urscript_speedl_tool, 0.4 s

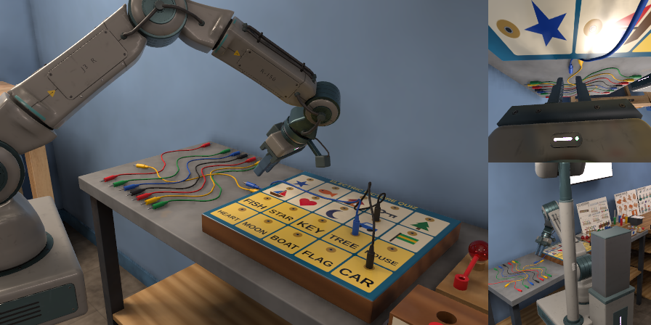R 45 346 913, -49 77 41, -64 0 -76, 24. Base. Camera 1222, 0 34 94, 100 0 0

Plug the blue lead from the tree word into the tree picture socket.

speedl(in_tool([-0.006, 0.009, 0.082, 0.07, 0.00, 0.09]), a=5)
rq_move(200)
set_base([0.000, 0.000, 0.000])
